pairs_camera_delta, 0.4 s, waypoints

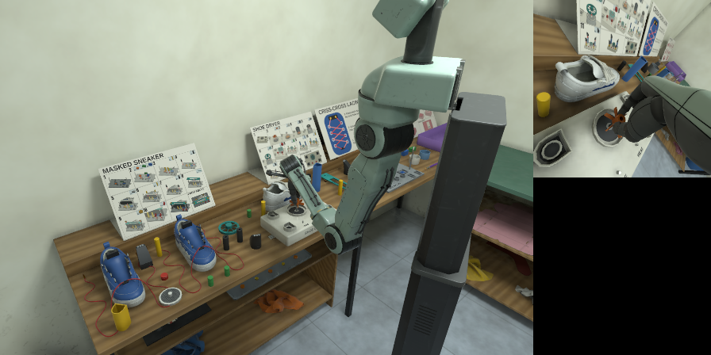R 132 95 1584, 2 87 49, 42 -46 78, 5, tips 20 40 148, 21 76 150, 8 54 76, -14 51 67. Base. Camera 952, -1 -88 -47

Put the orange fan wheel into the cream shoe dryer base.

position x=+0 y=+23 z=+12 rotation rx=-0.4 ry=-0.6 rz=+0.0 grip=-5 thumb thumb_x=+2 thumb_y=+16 thumb_z=-5 index index_x=+2 index_y=-16 index_z=-5 middle middle_x=+0 middle_y=+0 middle_z=+0 ring ring_x=+0 ring_y=+0 ring_z=+0
